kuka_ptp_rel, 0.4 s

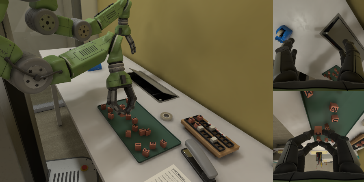R joints -39 -55 85 71 28 -141 69, 336 -129 90, 13 -44 -89, 96 29 0, 16, tips 19 -16 146, 18 15 147, -18 7 144, -18 -7 144. L joints 34 -19 80 56 111 158 -134, 409 421 162, 0 0 -100, 86 -50 0, 126, tips 18 74 147, 18 -74 147, -18 -74 147, -18 74 147. Torso joints 683. Base. Camera 233 -716 504, 21 85 -48, 98 -21 6

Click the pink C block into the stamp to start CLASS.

R: PTP_REL {A1 12.82, A2 19.78, A3 -6.48, A4 -10.01, A5 -4.27, A6 4.55, A7 -15.83}
R: GRIP(0.9)
L: PTP_REL {A1 0.00, A2 0.02, A3 -0.30, A4 0.24, A5 0.11, A6 -0.13, A7 0.12}
SET_torso({t1 1.1})
